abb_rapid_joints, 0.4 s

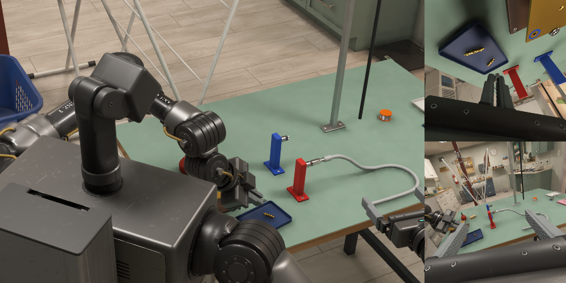R joints -15 50 55 124 -59 22 -108, 416 -442 226, 77 63 -7, 64 -77 0, 110. L joints 95 -7 -99 107 -69 -40 124, 476 -133 73, 55 -40 -73, 83 34 44, 6. Torso joints 604. Camera -754 -521 1149, 75 31 -58, 39 -92 2
T_ROB_R: MoveAbsJ [-15.3,50.2,55.0,123.6,-59.5,21.8,-107.9], vmax, fine, tool0;
T_ROB_R: g_MoveTo 110.0;
T_ROB_L: MoveAbsJ [94.6,-6.6,-98.7,107.4,-68.7,-39.5,123.8], vmax, fine, tool0;
T_ROB_L: g_MoveTo 6.3;
Set_torso [603.5];

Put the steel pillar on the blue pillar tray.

T_ROB_R: MoveAbsJ [-15.2,50.3,55.0,123.7,-59.4,21.8,-107.8], vmax, fine, tool0;
T_ROB_L: MoveAbsJ [88.0,-7.0,-94.4,102.2,-69.0,-37.6,147.2], vmax, fine, tool0;
T_ROB_L: g_MoveTo 0.0;
